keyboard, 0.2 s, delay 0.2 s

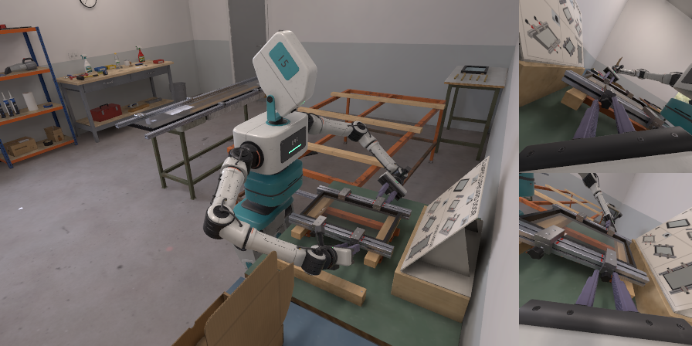R 279 781 891, 62 41 67, 79 -29 -55, 31. L 489 785 1186, -58 0 -82, -64 -63 45, 31. Base. Camera 880, -3 47 88, 100 5 0

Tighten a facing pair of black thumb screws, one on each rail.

R> a1 k3 l5 x13 L> f1 i3 j5 x13
